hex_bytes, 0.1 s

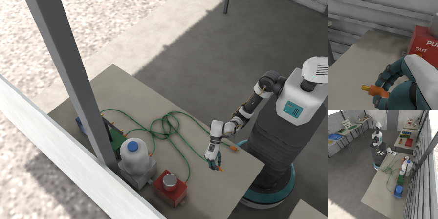R 267 1523 689, 30 86 -41, -65 -13 -75, 13, tips 16 31 124, 24 60 125, 6 59 125, -10 43 56, -22 42 51. Base. Camera 1608, -2 81 58, 100 2 0

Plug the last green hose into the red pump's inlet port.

8097FD800800800800FEA8008008008008008008008008008008008008008008008577FE82B
